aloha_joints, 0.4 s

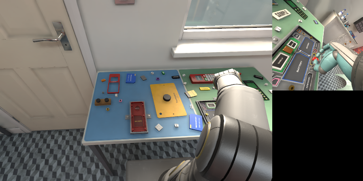R joints 57 -10 24 125 -37 59 92, 287 -250 844, -1 1 -100, -29 -96 -1, 4, tips 15 26 90, 16 48 92, 6 37 54. Torso joints 355. Base. Head -3 48. Camera 18 154 1326, 67 -4 -74, -5 -100 0
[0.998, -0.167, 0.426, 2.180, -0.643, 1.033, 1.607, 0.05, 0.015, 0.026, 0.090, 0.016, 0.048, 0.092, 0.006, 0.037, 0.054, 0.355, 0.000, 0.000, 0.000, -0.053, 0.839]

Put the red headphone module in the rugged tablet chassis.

[1.057, -0.130, 0.248, 2.221, -0.677, 0.676, 1.227, 0.00, 0.015, 0.030, 0.089, 0.016, 0.045, 0.090, 0.006, 0.038, 0.054, 0.355, 0.000, 0.000, 0.000, -0.056, 0.839]
